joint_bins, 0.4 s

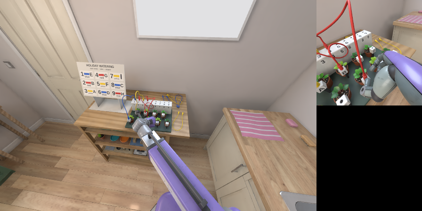R joints -53 87 48 -43 -63 131, 534 452 1016, 43 52 -74, 66 -74 -14, 7, tips 18 29 104, 18 66 105, 6 36 86, -8 31 77, -18 32 70. Torso joints 700. Base. Head 18 43. Camera 35 199 1686, 70 23 -68, 31 -95 0

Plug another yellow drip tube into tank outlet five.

126 157 105 136 105 107 18 128 128 128 128 128 128 128 128 128 128 128 128 128 128 128 128 128 128 128 128 128
